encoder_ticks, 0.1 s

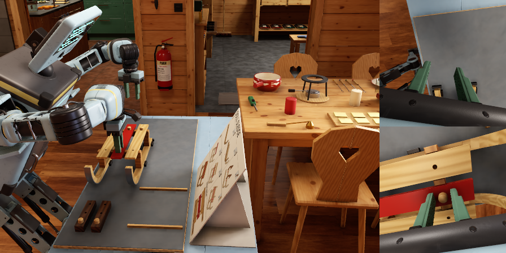R joints 137 30 -97 119 -78 84 -91, 407 -87 117, 1 0 -100, -1 -100 0, 28. L joints 141 73 -92 128 106 -100 -54, 382 326 168, 0 -1 -100, 94 -34 0, 44. Torso joints 360. Base. Camera 746 -1314 777, -5 91 -42, 100 5 -1
3601,2388,940,3406,1161,3002,1007,28,3655,2878,998,3501,3256,912,1433,44,360,0,0,2048

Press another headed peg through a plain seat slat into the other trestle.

3608,2391,947,3405,1171,3009,1004,28,3655,2878,998,3502,3256,912,1433,44,360,0,0,2048
